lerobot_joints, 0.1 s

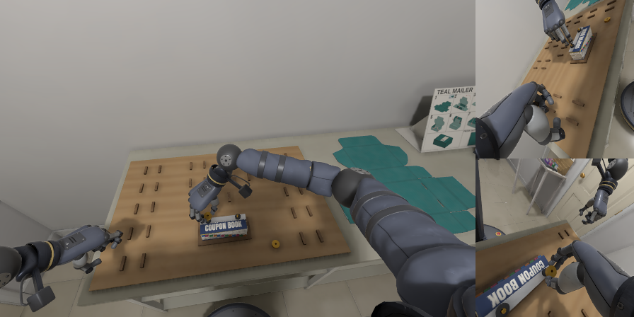R joints 58 19 -77 87 91 -68 -58, 428 48 971, 0 0 -100, -45 89 0, 19, tips 16 28 125, 24 62 125, 7 62 125, -10 42 58, -22 41 52. L joints 68 96 -106 130 65 -23 0, 339 319 986, 0 0 -100, -77 64 0, 18, tips 17 -24 106, 17 -70 108, 7 -44 74, -10 -41 66, -21 -39 60. Torso joints 840. Base. Camera 129 -11 1551, 67 -9 -73, -13 -99 0
{"right_j1.pos": 58.3, "right_j2.pos": 18.6, "right_j3.pos": -77.3, "right_j4.pos": 87.2, "right_j5.pos": 90.9, "right_j6.pos": -68.2, "right_j7.pos": -57.8, "right_grip.pos": 20, "right_thumb_x.pos": 15.7, "right_thumb_y.pos": 28.0, "right_thumb_z.pos": 124.8, "right_index_x.pos": 24.1, "right_index_y.pos": 62.1, "right_index_z.pos": 125.3, "right_middle_x.pos": 6.7, "right_middle_y.pos": 61.9, "right_middle_z.pos": 125.2, "right_ring_x.pos": -10.4, "right_ring_y.pos": 41.9, "right_ring_z.pos": 57.6, "right_little_x.pos": -21.7, "right_little_y.pos": 41.0, "right_little_z.pos": 52.1, "left_j1.pos": 68.0, "left_j2.pos": 95.9, "left_j3.pos": -105.7, "left_j4.pos": 129.8, "left_j5.pos": 65.3, "left_j6.pos": -23.4, "left_j7.pos": 0.3, "left_grip.pos": 19, "left_thumb_x.pos": 17.1, "left_thumb_y.pos": -24.0, "left_thumb_z.pos": 106.2, "left_index_x.pos": 17.0, "left_index_y.pos": -70.0, "left_index_z.pos": 107.6, "left_middle_x.pos": 6.5, "left_middle_y.pos": -43.9, "left_middle_z.pos": 73.8, "left_ring_x.pos": -9.6, "left_ring_y.pos": -40.5, "left_ring_z.pos": 65.6, "left_little_x.pos": -21.4, "left_little_y.pos": -38.7, "left_little_z.pos": 59.6, "t1.pos": 840.0, "forward.pos": 0.0, "left.pos": 0.0, "turn_left.pos": 0.0}

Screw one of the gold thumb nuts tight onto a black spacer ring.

{"right_j1.pos": 57.7, "right_j2.pos": 18.4, "right_j3.pos": -77.6, "right_j4.pos": 86.8, "right_j5.pos": 90.4, "right_j6.pos": -67.8, "right_j7.pos": -58.1, "right_grip.pos": 4, "right_thumb_x.pos": 15.9, "right_thumb_y.pos": 35.9, "right_thumb_z.pos": 122.6, "right_index_x.pos": 22.8, "right_index_y.pos": 58.7, "right_index_z.pos": 124.2, "right_middle_x.pos": 6.6, "right_middle_y.pos": 58.7, "right_middle_z.pos": 124.1, "right_ring_x.pos": -10.6, "right_ring_y.pos": 42.1, "right_ring_z.pos": 57.4, "right_little_x.pos": -21.3, "right_little_y.pos": 41.0, "right_little_z.pos": 52.0, "left_j1.pos": 68.0, "left_j2.pos": 95.9, "left_j3.pos": -105.7, "left_j4.pos": 129.8, "left_j5.pos": 65.3, "left_j6.pos": -23.5, "left_j7.pos": 0.3, "left_grip.pos": 19, "left_thumb_x.pos": 16.6, "left_thumb_y.pos": -23.8, "left_thumb_z.pos": 106.3, "left_index_x.pos": 17.0, "left_index_y.pos": -70.1, "left_index_z.pos": 107.6, "left_middle_x.pos": 6.5, "left_middle_y.pos": -43.9, "left_middle_z.pos": 74.0, "left_ring_x.pos": -9.7, "left_ring_y.pos": -40.4, "left_ring_z.pos": 65.6, "left_little_x.pos": -21.3, "left_little_y.pos": -38.7, "left_little_z.pos": 59.6, "t1.pos": 840.0, "forward.pos": 0.0, "left.pos": 0.0, "turn_left.pos": 0.0}
